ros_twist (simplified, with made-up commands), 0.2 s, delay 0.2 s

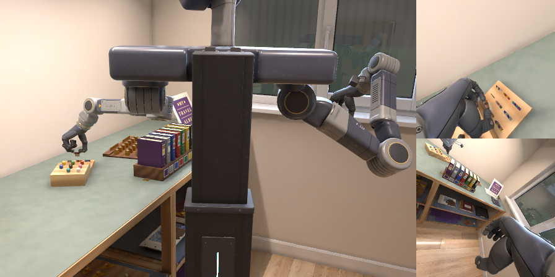R 324 -415 290, 14 0 -99, 78 62 11, 50, tips 15 14 124, 21 79 125, 4 79 125, -13 80 122, -27 82 109. L 529 585 73, 3 -4 -100, -11 -99 4, 10, tips 18 -30 106, 18 -64 107, 6 -45 63, -10 -43 56, -22 -41 51. Base. Camera -995 16 590, 96 1 -28, 2 -100 2

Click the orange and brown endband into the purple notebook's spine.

right_twist: {linear: {x: 0.000, y: 0.000, z: 0.000}, angular: {x: 0.00, y: 0.00, z: 0.00}}
right_gripper: {position: 0.050}
right_thumb: {thumb_x: 0.000, thumb_y: 0.000, thumb_z: 0.000}
right_index: {index_x: 0.000, index_y: 0.000, index_z: 0.000}
right_middle: {middle_x: 0.000, middle_y: 0.000, middle_z: 0.000}
right_ring: {ring_x: 0.000, ring_y: 0.000, ring_z: 0.000}
right_little: {little_x: 0.000, little_y: 0.000, little_z: 0.000}
left_twist: {linear: {x: -0.023, y: -0.147, z: 0.063}, angular: {x: -0.13, y: -0.11, z: -0.67}}
left_gripper: {position: 0.000}
left_thumb: {thumb_x: 0.000, thumb_y: 0.000, thumb_z: 0.000}
left_index: {index_x: 0.000, index_y: 0.000, index_z: 0.000}
left_middle: {middle_x: 0.000, middle_y: 0.000, middle_z: 0.000}
left_ring: {ring_x: 0.000, ring_y: 0.000, ring_z: 0.000}
left_little: {little_x: 0.000, little_y: 0.000, little_z: 0.000}
cmd_vel: {linear: {x: 0.000, y: 0.000}, angular: {z: 0.00}}
